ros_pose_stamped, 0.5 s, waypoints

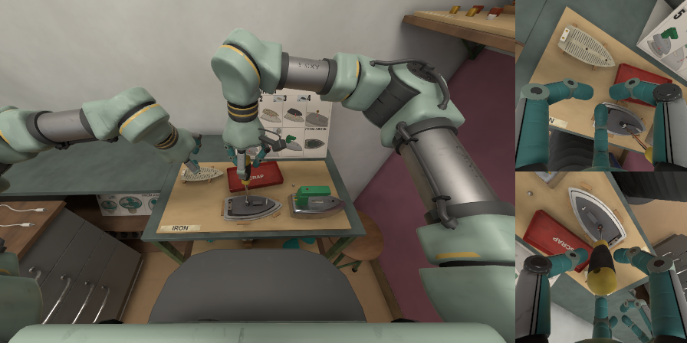R 419 32 228, -1 2 -100, -40 92 2, 39, tips 0 -28 146, 23 14 146, -25 14 146. L 486 199 196, 48 -2 -88, 77 -47 43, 23, tips 0 20 132, 17 -9 132, -17 -10 132. Base. Camera 105 1 559, 67 0 -75, 0 -100 0
right_pose: {position: {x: 0.4193, y: 0.0317, z: 0.2280}, orientation: {x: 0.203, y: -0.979, z: -0.010, w: 0.002}}
right_gripper: {position: 0.0392}
right_thumb: {thumb_x: 0.0000, thumb_y: -0.0276, thumb_z: 0.1457}
right_index: {index_x: 0.0230, index_y: 0.0136, index_z: 0.1457}
right_middle: {middle_x: -0.0245, middle_y: 0.0144, middle_z: 0.1461}
left_pose: {position: {x: 0.4862, y: 0.1993, z: 0.1957}, orientation: {x: 0.833, y: 0.494, z: 0.209, w: 0.136}}
left_gripper: {position: 0.0227}
left_thumb: {thumb_x: 0.0000, thumb_y: 0.0196, thumb_z: 0.1324}
left_index: {index_x: 0.0167, index_y: -0.0095, index_z: 0.1324}
left_middle: {middle_x: -0.0167, middle_y: -0.0096, middle_z: 0.1325}
base: {forward: 0.0000, left: 0.0000, turn_left: 0.000}

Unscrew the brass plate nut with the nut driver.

right_pose: {position: {x: 0.4200, y: 0.0338, z: 0.2287}, orientation: {x: 0.110, y: -0.994, z: -0.002, w: -0.003}}
right_gripper: {position: 0.0427}
right_thumb: {thumb_x: 0.0000, thumb_y: -0.0291, thumb_z: 0.1468}
right_index: {index_x: 0.0248, index_y: 0.0144, index_z: 0.1463}
right_middle: {middle_x: -0.0254, middle_y: 0.0148, middle_z: 0.1462}
left_pose: {position: {x: 0.4862, y: 0.1993, z: 0.1956}, orientation: {x: 0.833, y: 0.494, z: 0.209, w: 0.137}}
left_gripper: {position: 0.0228}
left_thumb: {thumb_x: 0.0000, thumb_y: 0.0201, thumb_z: 0.1320}
left_index: {index_x: 0.0172, index_y: -0.0095, index_z: 0.1321}
left_middle: {middle_x: -0.0170, middle_y: -0.0097, middle_z: 0.1323}
base: {forward: 0.0001, left: -0.0002, turn_left: 0.000}
